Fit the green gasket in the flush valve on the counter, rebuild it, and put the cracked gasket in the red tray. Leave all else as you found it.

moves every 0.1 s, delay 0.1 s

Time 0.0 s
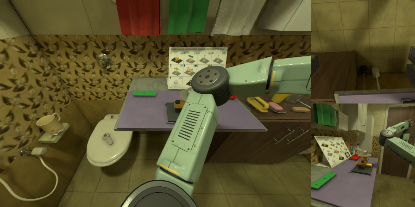C541 R608567266500600500400500507120e542541316

hold
B501498500
B502492500
B503484500
B505476500
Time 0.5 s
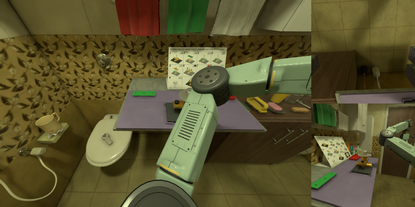C541 R608566266500600500400500507120e542541316

B507470500
B508466500
B509463500
B509462500
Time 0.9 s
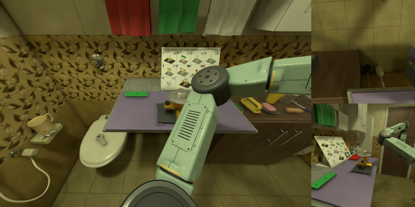C541 R608567266500600500400500507120e542541316

B508463500
B507466500
B507470500
B506476500
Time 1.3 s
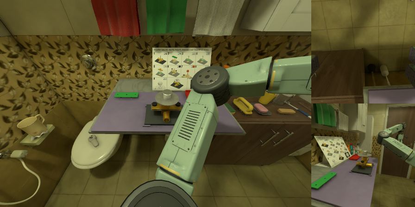C541 R608567266500600500400500507120e542541316

B504484500
B502492500
hold
hold
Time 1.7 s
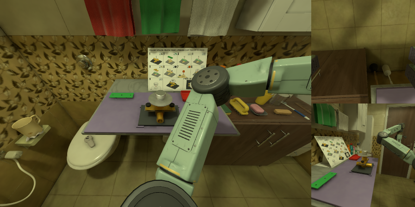C541 R608567266500600500400500507120e542541316

hold
hold
hold
R491499509500495500460
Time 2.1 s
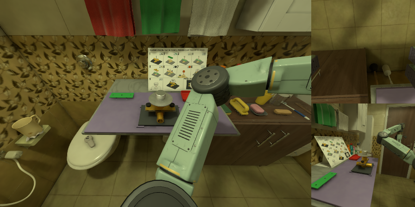C541 R608567266500600500400500507120e542541316

R480497518500490500460
R470495527500486500460
R464495532500483500460
R462495535500481500460
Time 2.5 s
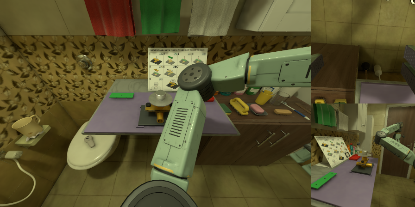C541 R596565277501600500401501486103e527541322

R462494534500482501465
R462494535500483501500
R462494534500484501500e445492501
R461494535500482501500e443490497
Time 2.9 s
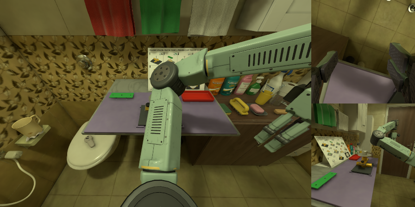C541 R579562292501600500408501460068e504540326

R462494534500480501500e450496496
R463495534500479501500
R462495535500479501500
R462494535500480500500
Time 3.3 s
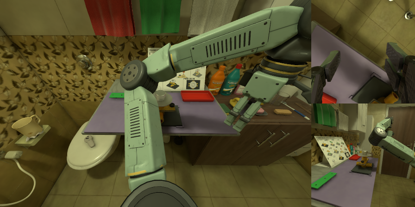C541 R561560307500600500425500433068e483541324

R463494535500481500500e458498486
R462494535500481501500e459492480
R462494534501481501500e463492479
R462494535501481501500e467493479
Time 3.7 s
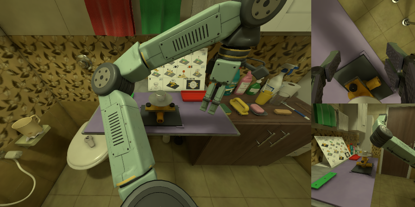C541 R545557323500600500448500415068e465539316

R461494536500481501500e470493478
R462495534500481500500e475493479
R463495534501481500500e479493481
R463494534501481501500e484493483
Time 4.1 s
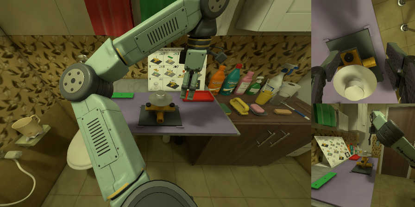C541 R527555338501600499475500403068e454536307

R464494532501483501500e489493485
R471496527501486501500e492494489
R480497519500490500500e496496493
R491499509500495500500
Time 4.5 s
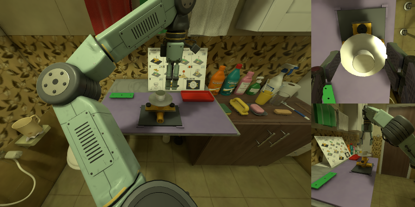C541 R515553349500600499496499400068e450534302

hold
hold
hold
R491510498501499500500
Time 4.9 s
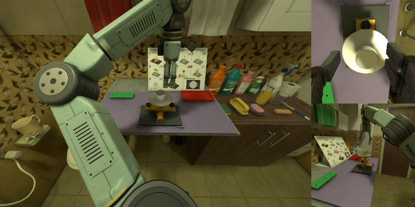C541 R514553350500600499498499400068e450534302

R483520496
R481526496500499500500
R485528497500499500500
R492523498
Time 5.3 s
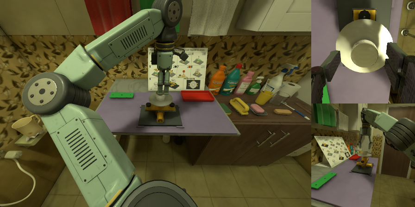C541 R507563348500600500500500400068e441540298

R498515499
R500507500
R500502500
hold
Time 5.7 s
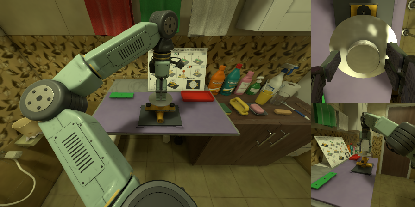C541 R506568348500600500500500400068e440543298

hold
R501500500500500500463
hold
R500500500
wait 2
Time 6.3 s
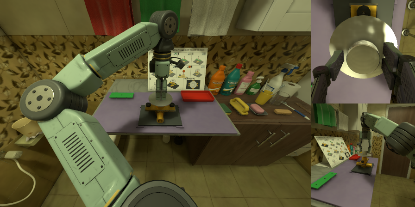C541 R506568348500600500500500400050e440543298

hold
hold
hold
hold
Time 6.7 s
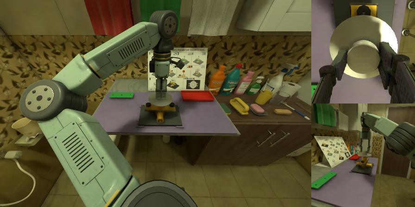C541 R506568348500600501500501400046e440543298

hold
hold
hold
R500496500
R500491500
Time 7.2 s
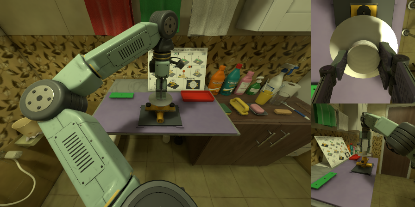C541 R506567348500600500500500400046e440542298

R500481500
R501476499
R507475498
R515478497
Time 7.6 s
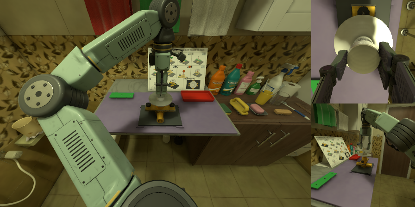C541 R507558348500600500500500400046e443538298

R529487494
R541495491
R548500489
R552503489
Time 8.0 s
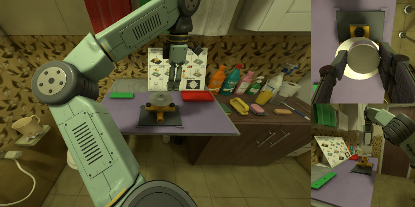C541 R523554344499600500500500400046e453532303

R552510489
R549517489e528506524
R542527490e522515525
R536536492
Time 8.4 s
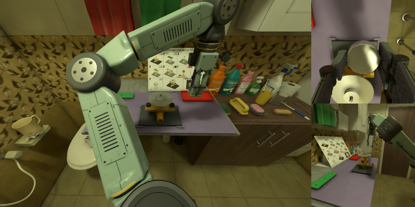C541 R545562340499600500500500400046e465533312

R526544495
R517550496499500499500
R507554499
R502554500
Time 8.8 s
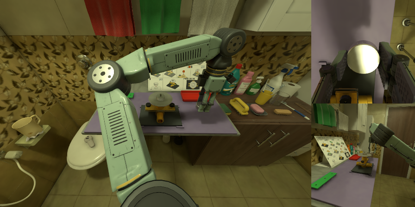C541 R553583338499600500500500400046e467541318

R500546500
R499538500
R499525500
R500515500
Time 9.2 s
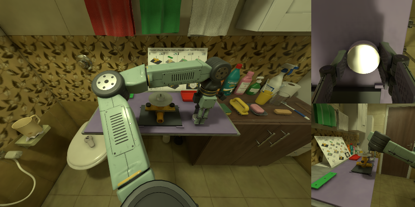C541 R553600338500600500500500400046e465548320

R500507500
hold
hold
R500501500500500500514
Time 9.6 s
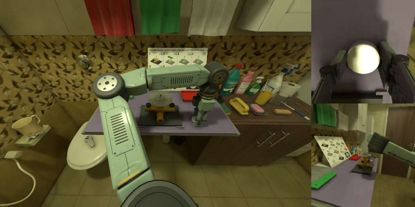C541 R553602338500600500500500400046e465549321

hold
hold
hold
hold
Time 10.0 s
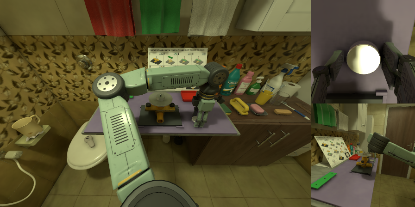C541 R553602338500600500500500400060e465549321

hold
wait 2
R500485500
R499470500
R498457500
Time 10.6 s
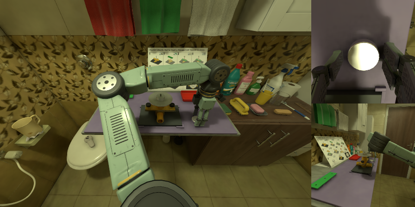C541 R553596338500600500500500400060e465546320

R496450501
R489448503
R481451505
R470458507
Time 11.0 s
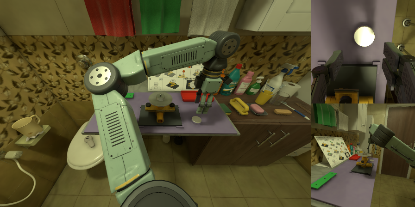C541 R548574339500600500500500400060e465538315

R461466509
R453476511
R449486512
R447494513
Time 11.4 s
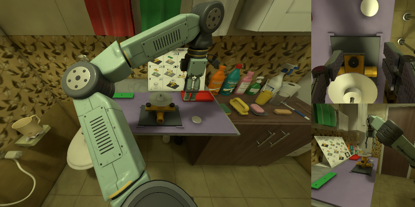C541 R529562343501600500500500400060e454537308

R449499513
R459501510
R471500507
R484500504
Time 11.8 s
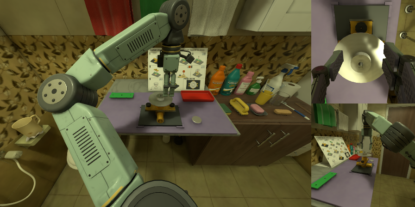C541 R511562348501600500500500400060e444542302

hold
hold
hold
R495507500e495496492
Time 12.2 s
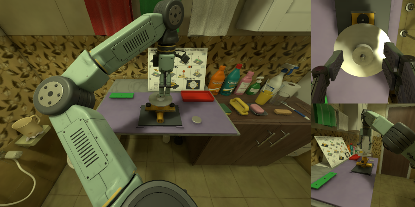C541 R510562348500600500500500400060e444542302

R490514500e490494485
R491517500501500500500e490500489
R494517500
R497515500500500500500
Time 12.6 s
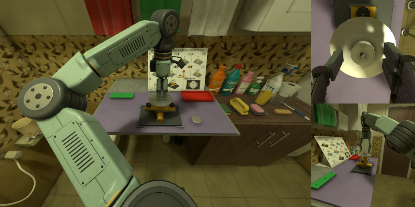C541 R506569348500600501500501400060e440542298

R499510500
R500505500
hold
hold
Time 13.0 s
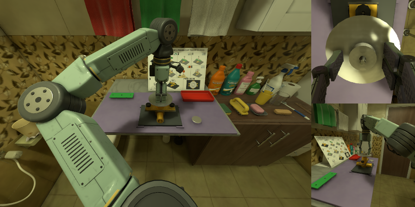C541 R506572348500600500500500400060e439543298

R500500500500500500463
hold
hold
hold
hold
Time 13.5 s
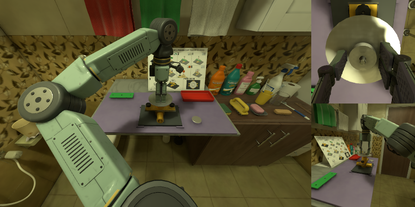C541 R506572348500600500500500400041e439544298

hold
hold
hold
hold
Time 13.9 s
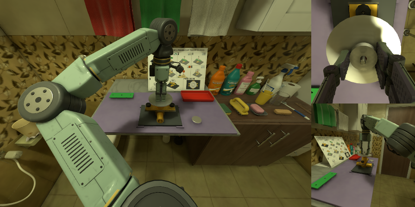C541 R506572348500600500500500400038e439544298

hold
R500487500
R501473500
R502463499
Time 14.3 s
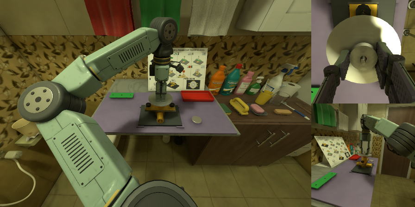C541 R506570348500600500500500400038e439543297

R505463500
R514473501
R525485503
R537495504
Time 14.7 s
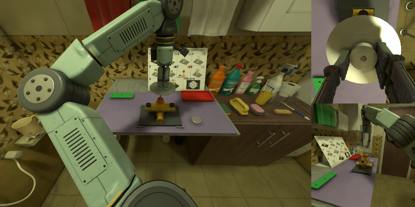C541 R511554348500600500500500400038e448534300

R546499505
R552499505
R552500505
R552500505
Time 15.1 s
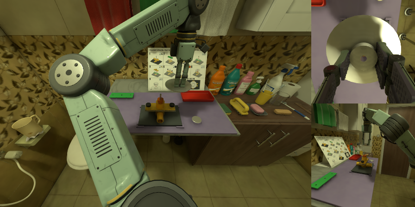C541 R531553351499600500500500400038e463529309

R552500505
R551502505
R552505505e543503517
R550512506e541516522
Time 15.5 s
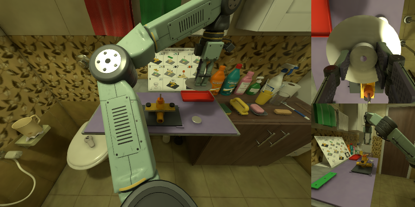C541 R554554353499600500500500400038e483528316

R547520506e537519520
R540530504
R532538503
R522545503
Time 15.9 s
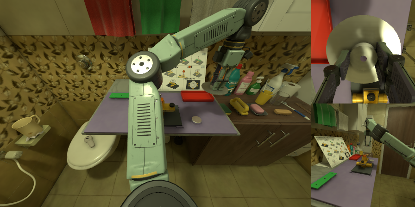C541 R573564355499600500500500400038e496536323

R514551502
R507553501
R502551501
R499543501
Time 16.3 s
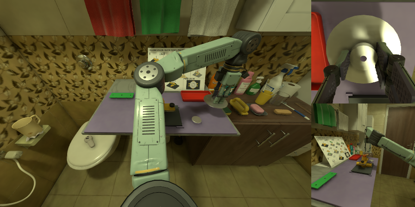C541 R579587356499600500500500400038e495546328

R499535500
R500525499
R500515500
R500506500
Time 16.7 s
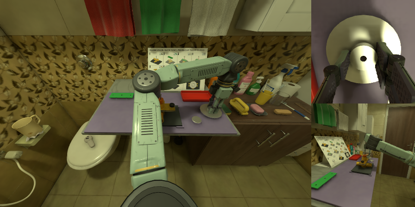C541 R579601356499600500500500400038e493551330

hold
hold
R500500500500500500514
hold
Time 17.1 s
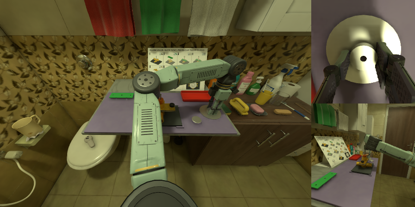C541 R579601356500600500500500400038e493551330

hold
hold
hold
hold
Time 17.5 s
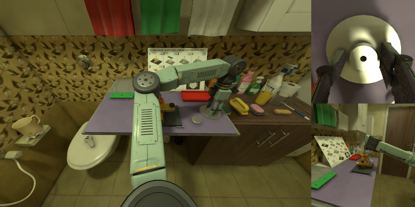C541 R579601356500600500500500400052e493551330

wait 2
R499486500
R499471500
R498457500
R495450500
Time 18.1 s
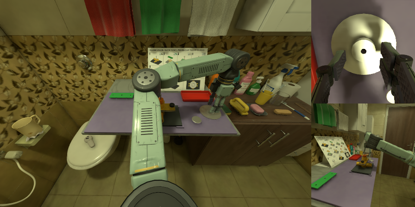C541 R578590356500600500500500400052e494546328

R488448498
R479452497
R468459497
R459468496
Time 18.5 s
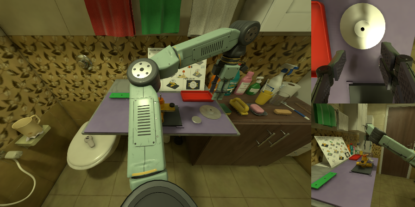C541 R569569355500600501500501400052e489537323

R452478495499499500500
R448487495
R447495494
R446499494
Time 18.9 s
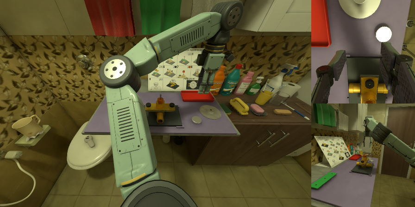C541 R547562352501600500501500400052e471536317

R444501494
R446501495
R445501495
R448501494
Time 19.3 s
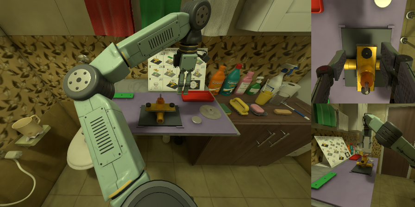C541 R523562350501600500501500400052e452540308

R459501495
R470501497e481501483
R485501499e491496488
hold
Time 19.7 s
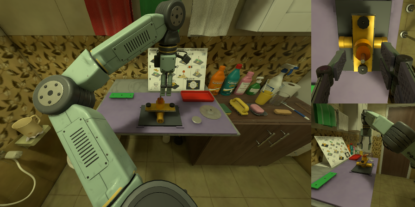C541 R510562348501600500501500400052e443541301

hold
hold
R495511500500500500497
R491522501500500500497
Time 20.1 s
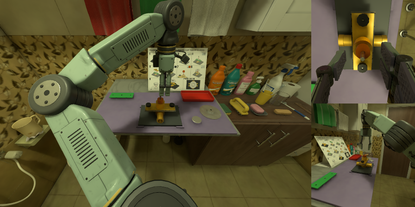C541 R509564348500600500501500400052e442542301

R491528501e487511493
R494527500e489501488
R496520500e493498490
R499512500
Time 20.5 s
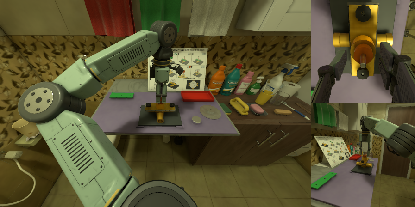C541 R506575348500600500501500400049e438544297

R500506500
R500502500
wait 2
R500500500500501500464
hold
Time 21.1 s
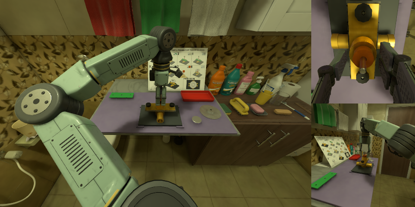C541 R506577348500600500500500400049e437544297

hold
hold
hold
hold
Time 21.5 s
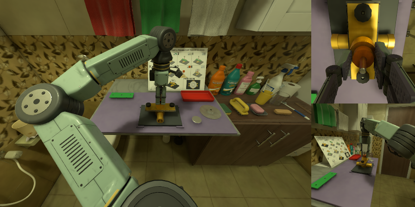C541 R506577348500600500500500400029e437544297

hold
hold
hold
hold
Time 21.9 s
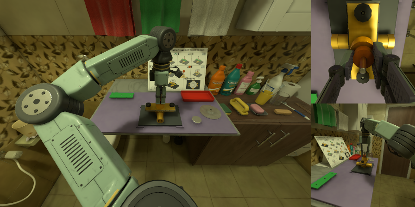C541 R506577348500600500500500400028e437544297

hold
hold
R500487500
R500473500
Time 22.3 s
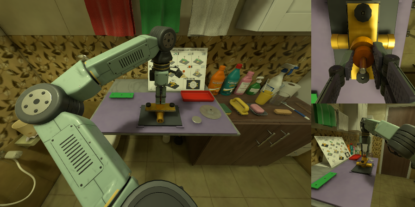C541 R506574348500600499500499400028e438543296

R500462500
R499458500
R494464498
R485475496
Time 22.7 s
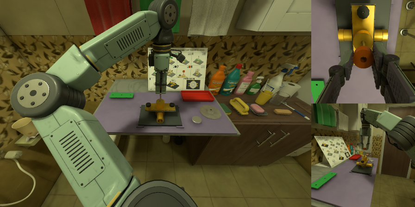C541 R505558348500600500500500400028e442536296

R472488494
R461497491e480502475
R453503489e476502467
R452506489500500501500e477504466
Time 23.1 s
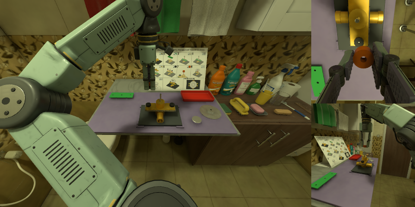C541 R489555344501600500500500400028e435537286

R452513490e476511469
R457520490e479510468
R463530492e481510466
R471538494e483517474
